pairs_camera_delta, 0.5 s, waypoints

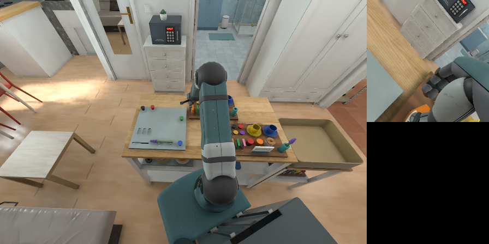R 50 -132 1037, 3 56 82, -12 -82 56, 38, tips 15 20 124, 21 73 125, 4 73 126. Base. Head -24 53. Camera 1644, 0 -61 -80

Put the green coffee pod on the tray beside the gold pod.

position x=-61 y=+76 z=-33 rotation rx=-0.7 ry=-3.9 rz=-2.2 grip=+1 thumb thumb_x=+0 thumb_y=+0 thumb_z=+0 index index_x=+0 index_y=+0 index_z=+0 middle middle_x=+0 middle_y=+0 middle_z=+0
